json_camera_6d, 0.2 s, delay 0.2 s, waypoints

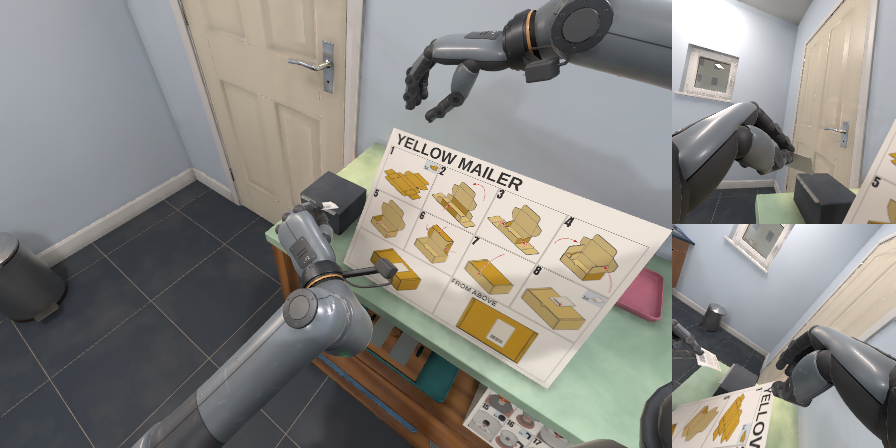R 138 -185 498, -27 49 83, -73 -67 16, 18, tips 17 30 123, 25 64 125, 6 64 125, -14 64 121. L -35 -23 566, 13 -39 91, 72 67 19, 0, tips 16 -40 123, 24 -49 124, 6 -45 63, -14 -43 57. Base. Camera 1396, 0 -68 -73
{"right": {"position": [0.138, -0.185, 0.498], "rotation": [-0.632, 0.559, -0.537, -0.728, -0.666, 0.162], "gripper": 0.018, "thumb": [0.017, 0.030, 0.123], "index": [0.025, 0.064, 0.125], "middle": [0.006, 0.064, 0.125], "ring": [-0.014, 0.064, 0.121]}, "left": {"position": [-0.035, -0.023, 0.566], "rotation": [0.682, -0.632, -0.368, 0.720, 0.667, 0.190], "gripper": 0.000, "thumb": [0.016, -0.040, 0.123], "index": [0.024, -0.049, 0.124], "middle": [0.006, -0.045, 0.063], "ring": [-0.014, -0.043, 0.057]}, "base": [0.000, 0.000, 0.000]}

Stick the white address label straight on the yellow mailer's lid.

{"right": {"position": [0.138, -0.185, 0.498], "rotation": [-0.628, 0.562, -0.538, -0.731, -0.663, 0.161], "gripper": 0.017, "thumb": [0.017, 0.030, 0.124], "index": [0.025, 0.064, 0.124], "middle": [0.006, 0.064, 0.124], "ring": [-0.014, 0.064, 0.121]}, "left": {"position": [-0.034, -0.024, 0.566], "rotation": [0.683, -0.632, -0.367, 0.720, 0.667, 0.191], "gripper": 0.000, "thumb": [0.020, -0.047, 0.121], "index": [0.024, -0.043, 0.122], "middle": [0.006, -0.044, 0.066], "ring": [-0.014, -0.042, 0.058]}, "base": [-0.006, 0.000, 0.022]}
